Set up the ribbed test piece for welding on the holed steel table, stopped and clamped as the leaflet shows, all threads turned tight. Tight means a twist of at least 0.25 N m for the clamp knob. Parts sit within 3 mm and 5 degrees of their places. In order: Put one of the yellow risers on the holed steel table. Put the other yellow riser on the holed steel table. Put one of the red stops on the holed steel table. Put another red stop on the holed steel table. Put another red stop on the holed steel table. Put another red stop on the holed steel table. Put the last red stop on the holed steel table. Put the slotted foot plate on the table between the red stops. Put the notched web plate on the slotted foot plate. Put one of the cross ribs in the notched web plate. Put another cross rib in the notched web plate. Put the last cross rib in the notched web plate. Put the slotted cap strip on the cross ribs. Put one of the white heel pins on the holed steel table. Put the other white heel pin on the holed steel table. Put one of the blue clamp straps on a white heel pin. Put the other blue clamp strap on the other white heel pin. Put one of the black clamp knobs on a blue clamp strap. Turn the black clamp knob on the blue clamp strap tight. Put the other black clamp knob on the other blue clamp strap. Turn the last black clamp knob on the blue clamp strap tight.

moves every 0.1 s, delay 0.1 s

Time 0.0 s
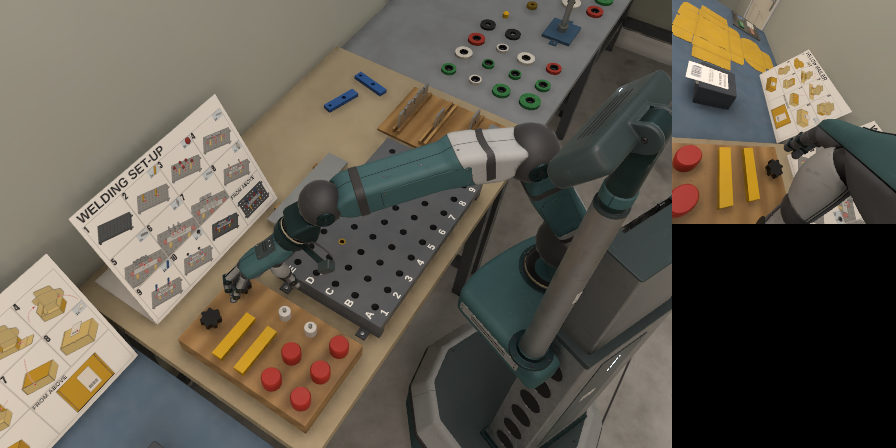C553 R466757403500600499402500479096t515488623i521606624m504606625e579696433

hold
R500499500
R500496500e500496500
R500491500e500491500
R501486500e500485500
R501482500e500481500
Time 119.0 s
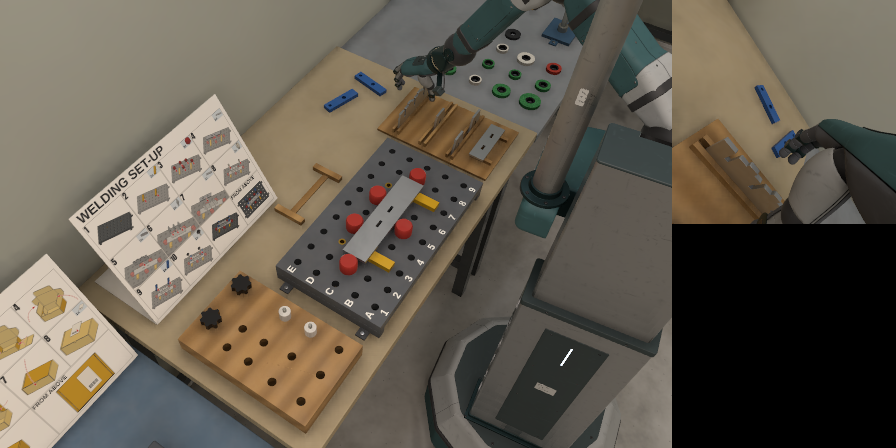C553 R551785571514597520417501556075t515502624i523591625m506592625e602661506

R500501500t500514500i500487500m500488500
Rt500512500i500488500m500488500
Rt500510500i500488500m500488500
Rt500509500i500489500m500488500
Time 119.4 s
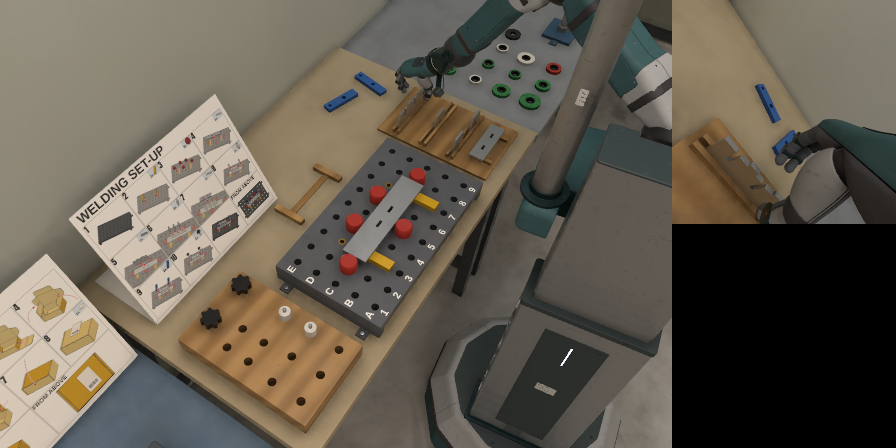C553 R551785571514597520417500556041t515518624i524573626m506575625e601662507

Rt500509500i500495500m500495500
Rt500503500i500497500m500495500
Rt500503500
Rt500502499i500498499
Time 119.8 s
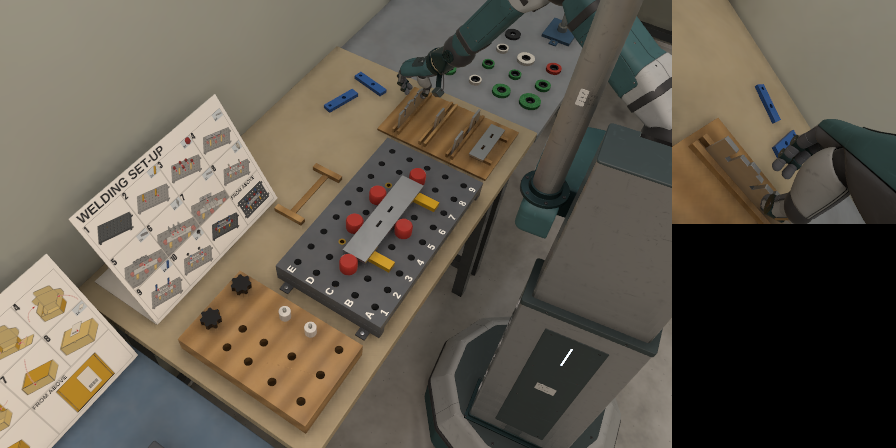C553 R551785571514597520417500556028t515524624i524567625m506567625e601662507

R500502500t500501500i500499500
R500506500t501505499i500497499m500498499
R500510499t501511498i499495499m500495498
R500513499t500501500i500501500m500499500
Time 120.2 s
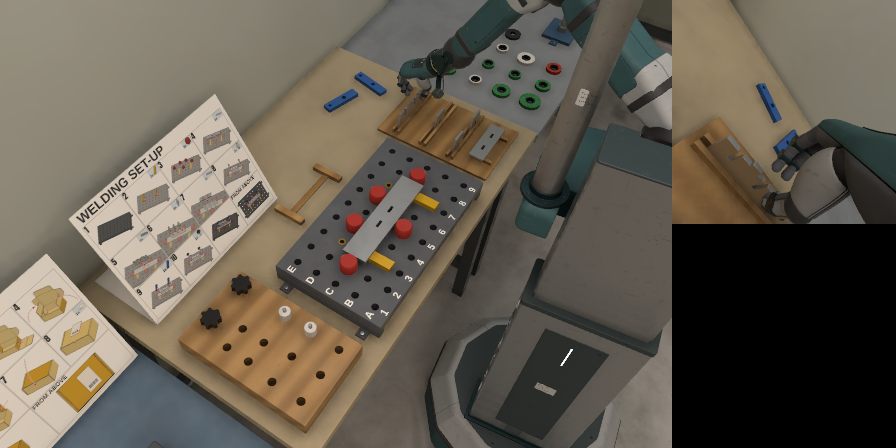C553 R551788571514597520417500556020t516530624i523564625m506565624e601663507

R500514499m500502501
R500514499
R500509499
R500504499
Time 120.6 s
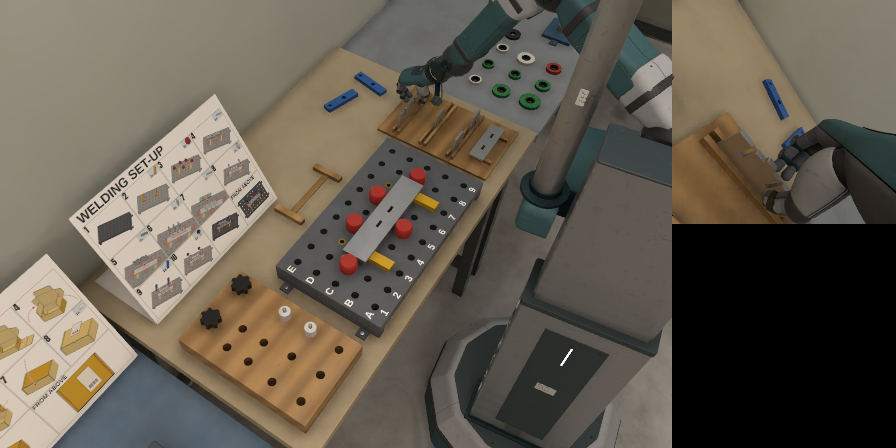C553 R551793571514597520417500556023t515528624i524566625m506566625e600667509

hold
Rt500504500i500496500m500495500
hold
Rt500504500i500496500m500495500
Rt500503500i500496500m500495500
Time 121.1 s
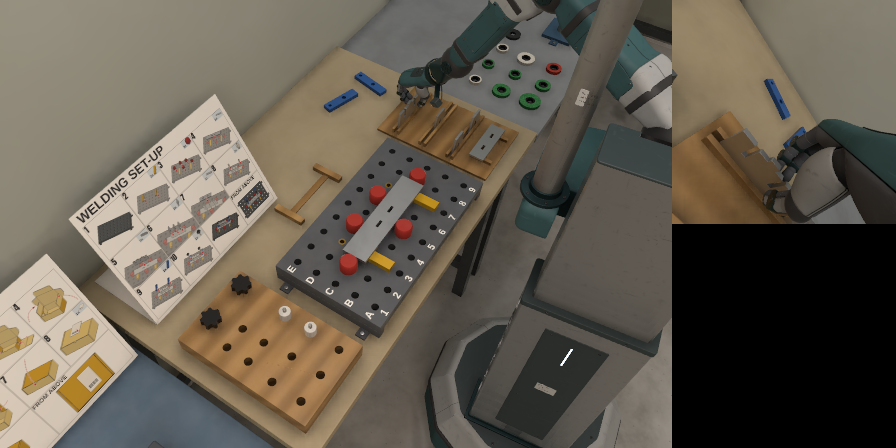C553 R551793570514597520417500556017t515531624i524563625m506562625e599667509

Rt500503500i500496500m500495500
Rt500503500i500496500m500495500
Rt500503500i500496500m500495500
Rt500503500i500496500m500495500
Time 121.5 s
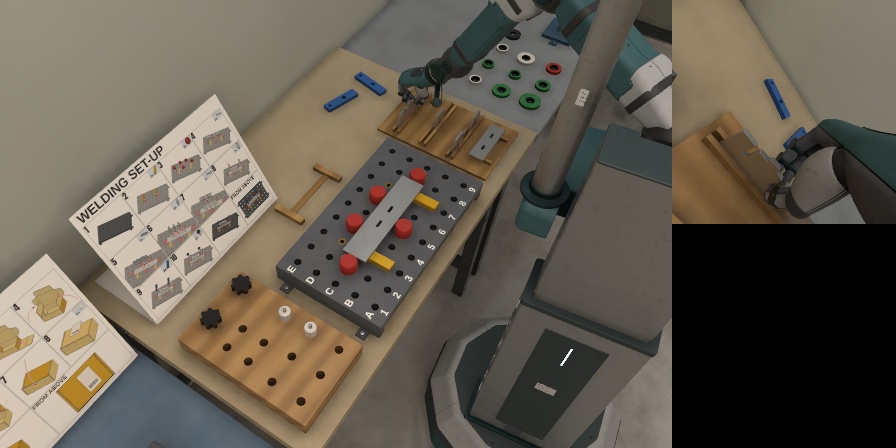C553 R551793570514597520417500556009t515534624i524559625m506557626e600667509

Rt500503500i500496500m500494499
Rt500498500i500495500m500498499
Ri500495500m500500499
Rt500502499i500500499m500498499
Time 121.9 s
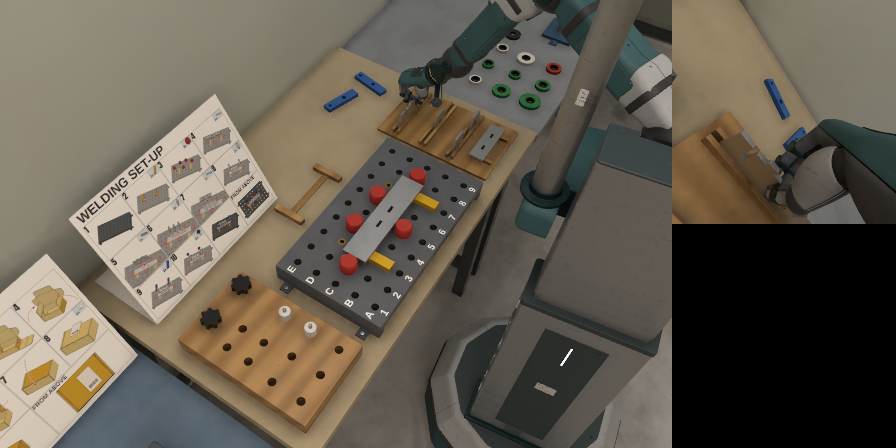C553 R551793570514597520417500556004t515535624i524554626m506553626e599667509

Rt501512497i499497498m500494498
Rt502520494i498494497m499491496
Rt502522492i498491496m499489495
Rm499489494
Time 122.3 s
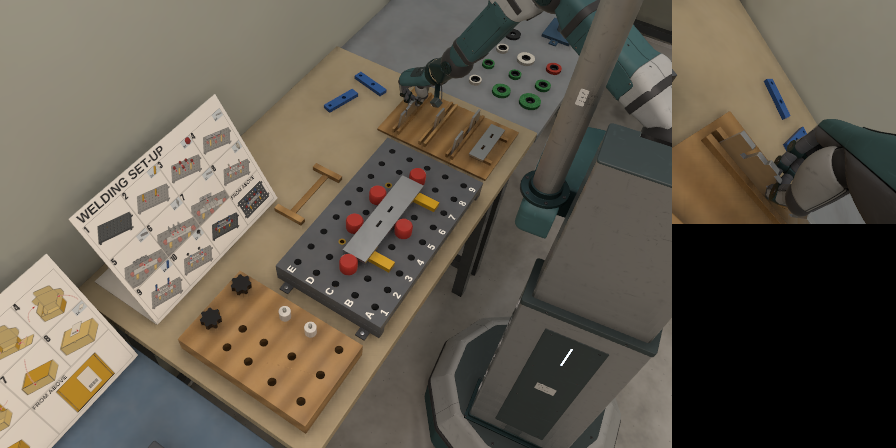C553 R551793570514597520417500556001t515537624i524553625m506553625e599667509

R500498500i498490496m499488494
R500494500
R500487500
R500479500
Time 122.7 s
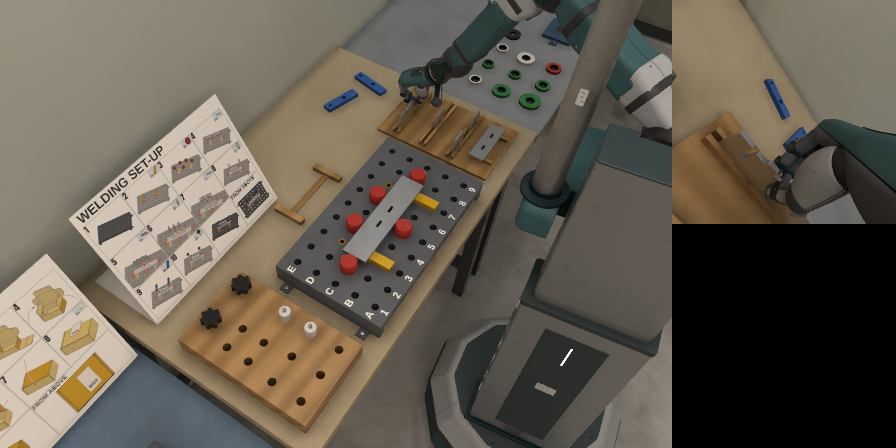C553 R551792571514597520417500556000t516537624i524552625m508552625e600666508

R501471498
R500465495500500500500
R498463488500498500500
R495470473500496500500
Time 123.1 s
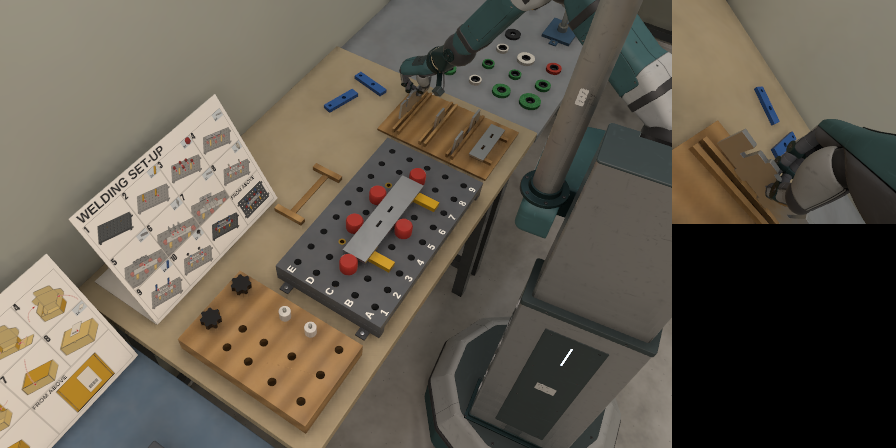C553 R551782570513597520417500556000t516537624i524552625m508552625e602659505

R493479460500494500500
R492488451501493501500i497492496m497488493
R491492449501492501500
R491495448500491500500
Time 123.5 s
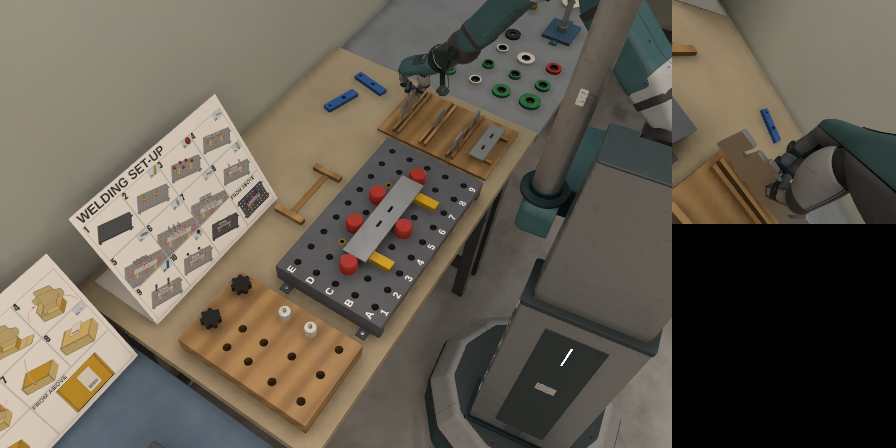C553 R548773556511597522413499549000t516537624i524553625m508552625e603648496

R490495448500491500500
R490496447500491500500
R490495448500491501500
R491495452500491501500
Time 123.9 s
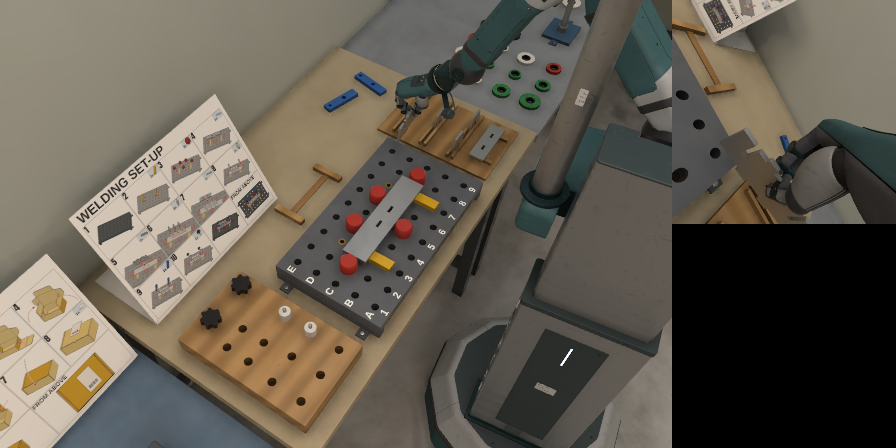C553 R543771532507597524407498536000t516537624i523553624m508552625e601642484

R493496459500492500500
R494497469500494500500
R495498478500496500500
R497498488
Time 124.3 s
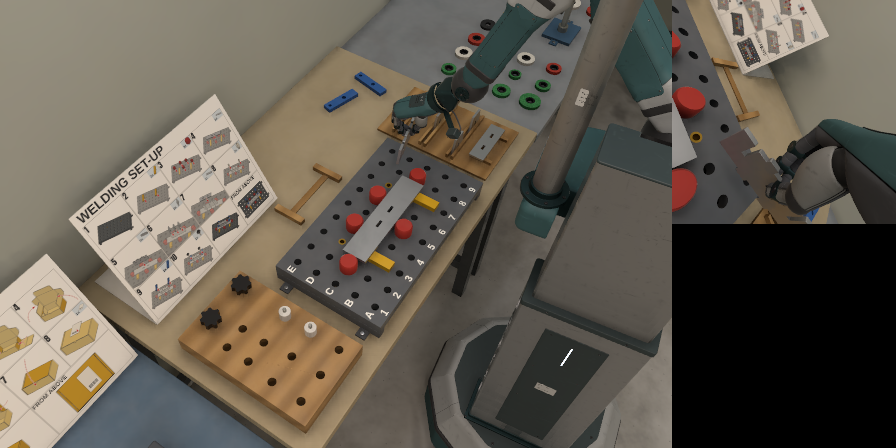C553 R541770518504597525404497527000t516537624i523553624m508552625e600639479

R499498495i499492497
R500498498500500500500
hold
B499500499
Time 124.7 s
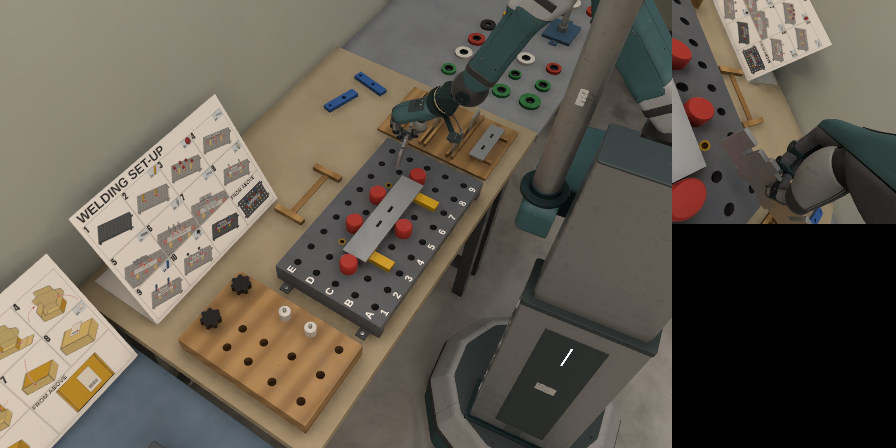C553 R540769515503597525403497525000t516537624i524553625m508552625e599639478

R500499500i498493497m497487492 B492500494
B481500485
B469501475
B458501466
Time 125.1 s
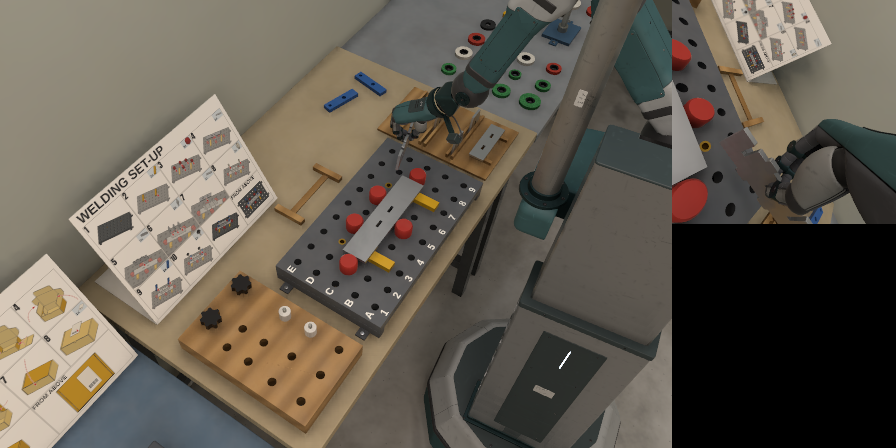C553 R540769514504597525404497528000t516537624i524553625m508551625e598639474

B449502460
R501499500 B441502453
B435503448
B431503446
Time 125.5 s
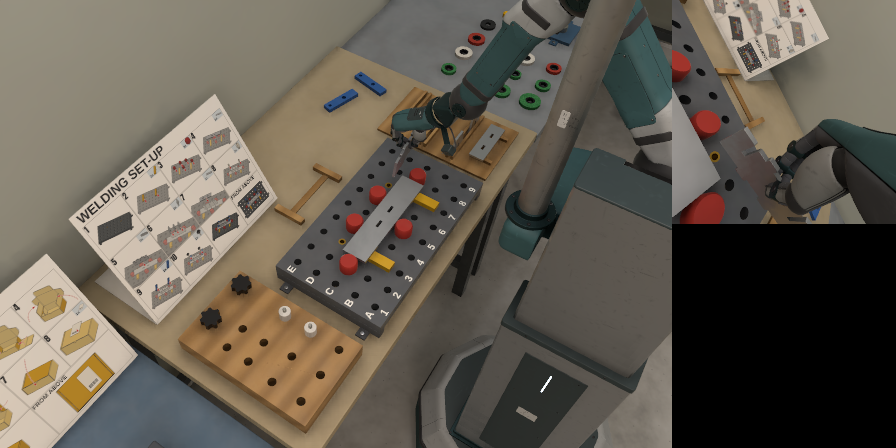C553 R540769507507597525408497539000t516537624i524553625m508551625e592639459

B430504445
B432504446
B435503448
B441503455
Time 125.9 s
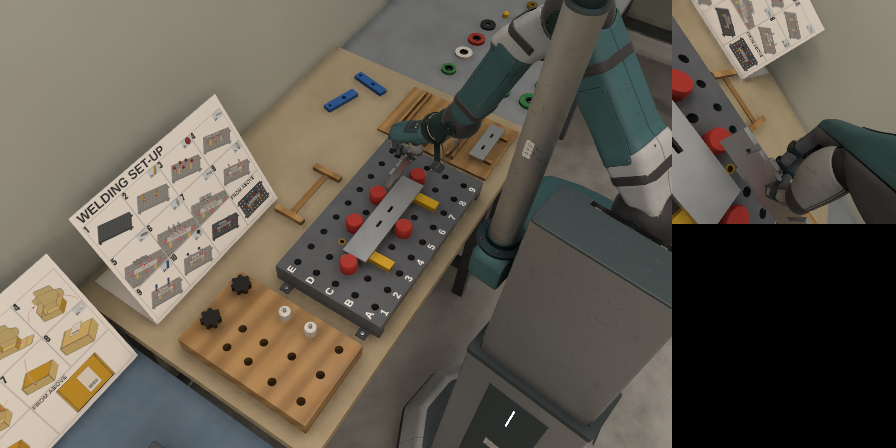C553 R538769497511597523415497553000t516537624i524553625m508551625e582639442

B448502460
B457502467
Rt500520492i499494498m497487492 B468501475
R500499500 B480501485
